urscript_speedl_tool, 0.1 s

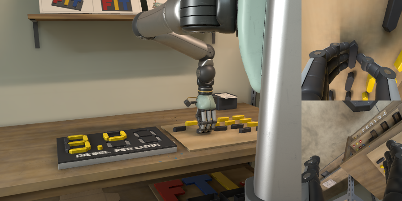R 587 148 951, 0 100 0, -96 0 29, 126, tips 0 -75 145, 23 74 147, 0 74 147, -23 74 147. L 219 394 1171, -1 100 0, -33 0 95, 14, tips 0 18 145, 23 -13 147, 0 -13 147, -23 -14 147. Base. Camera 425, 0 23 97, 100 1 0

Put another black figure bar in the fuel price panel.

speedl(in_tool([0.000, 0.000, 0.000, 0.00, 0.00, 0.00]), a=5) # right
rq_move(0) # right
set_thumb([0.000, 0.000, 0.000]) # right
set_index([0.000, 0.000, 0.000]) # right
set_middle([0.000, 0.000, 0.000]) # right
set_ring([0.000, 0.000, 0.000]) # right
speedl(in_tool([0.021, -0.001, -0.099, 0.01, 0.00, 0.22]), a=5) # left
rq_move(255) # left
set_thumb([0.000, 0.000, 0.000]) # left
set_index([0.000, 0.000, 0.000]) # left
set_middle([0.000, 0.000, 0.000]) # left
set_ring([0.000, 0.000, 0.000]) # left
set_base([0.000, 0.000, 0.00])
